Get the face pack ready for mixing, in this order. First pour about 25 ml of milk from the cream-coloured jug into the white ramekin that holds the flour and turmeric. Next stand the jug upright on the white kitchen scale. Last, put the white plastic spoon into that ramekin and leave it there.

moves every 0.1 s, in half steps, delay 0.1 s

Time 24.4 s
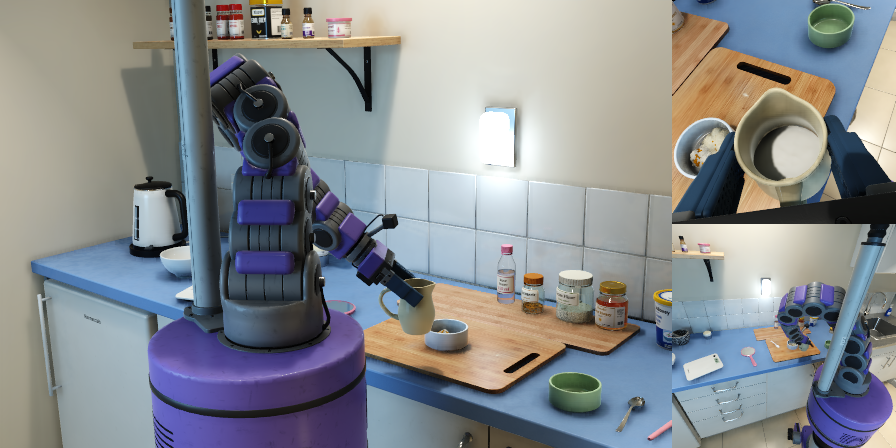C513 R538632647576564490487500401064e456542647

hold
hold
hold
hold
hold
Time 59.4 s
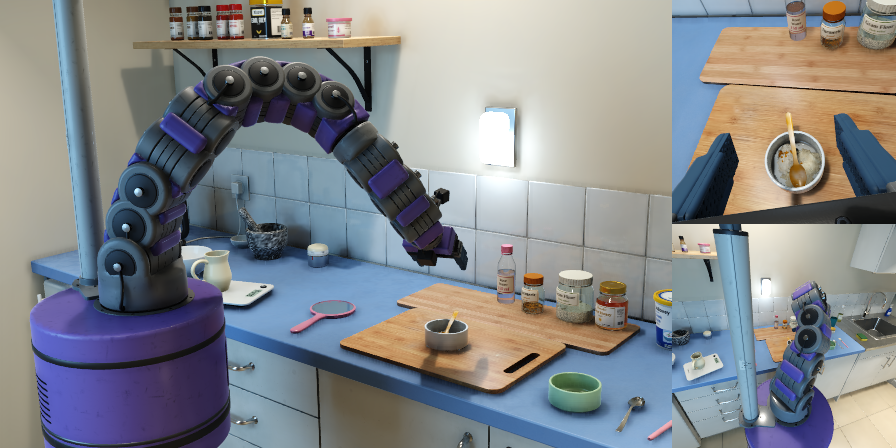C513 R553621672533562572591499459080e495537636

hold
hold
hold
hold
hold
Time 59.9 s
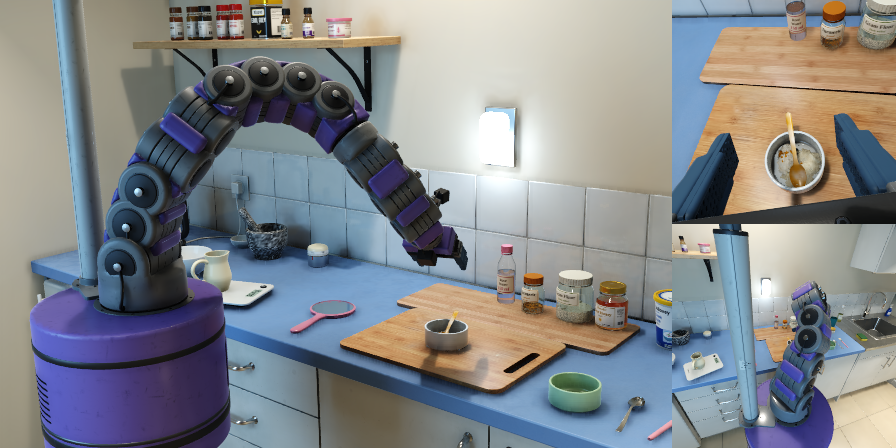C513 R553621672533562572591499459080e495537636

hold
hold
hold
hold
hold
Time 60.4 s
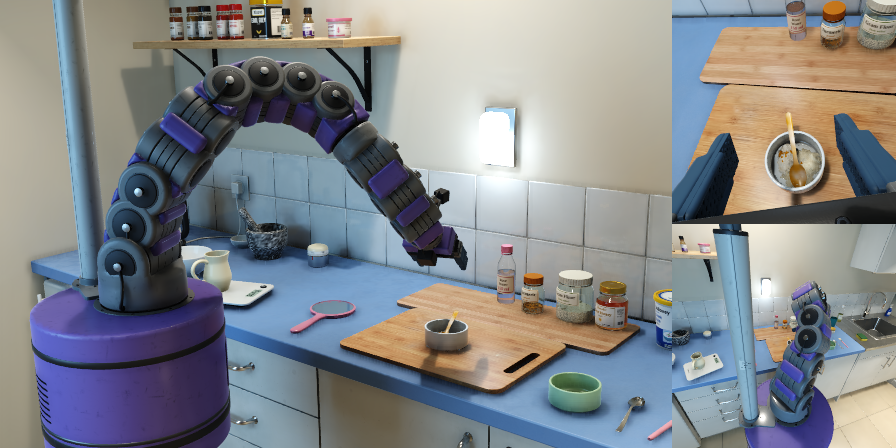C513 R553621672533562572591499459080e495537636

hold
hold
hold
hold
hold
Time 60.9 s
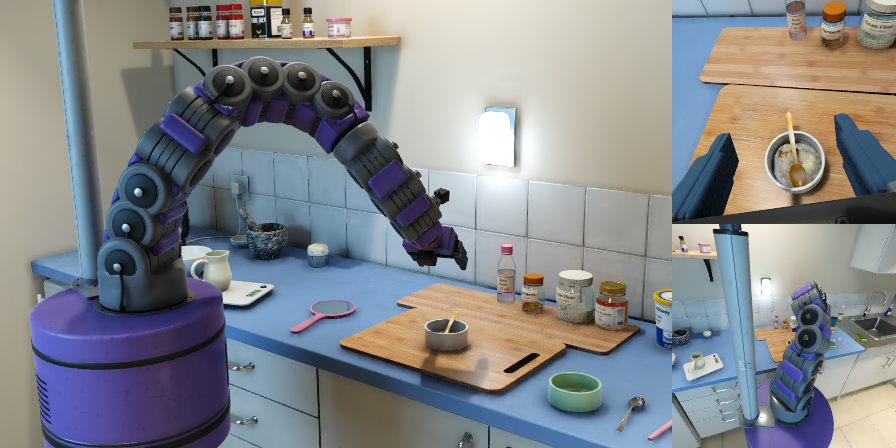C513 R553621672533562572591499459080e495537636

hold
hold
hold
hold
hold
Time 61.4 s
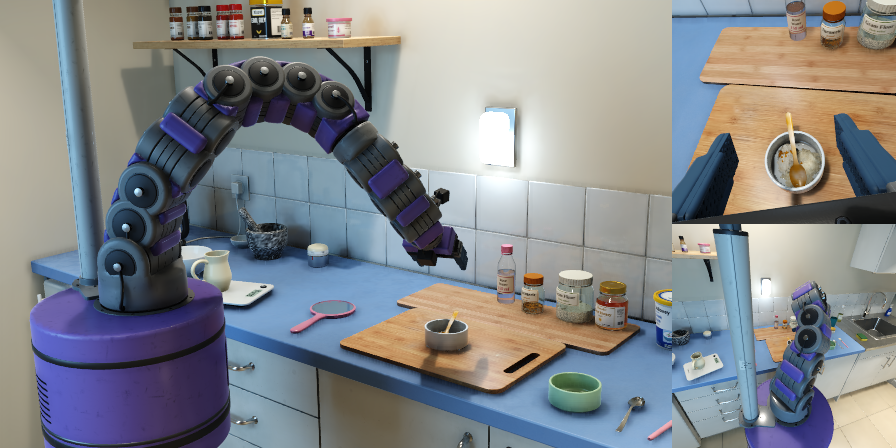C513 R553621672533562572591499459080e495537636

hold
hold
hold
hold
hold
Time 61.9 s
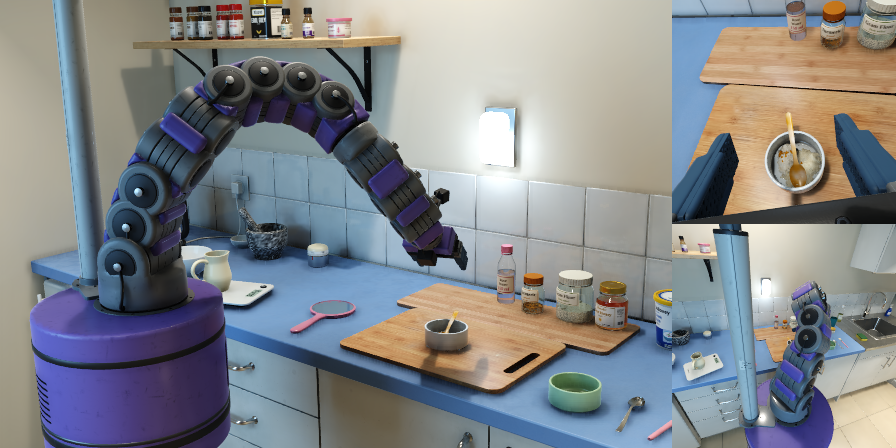C513 R553621672533562572591499459080e495537636

done
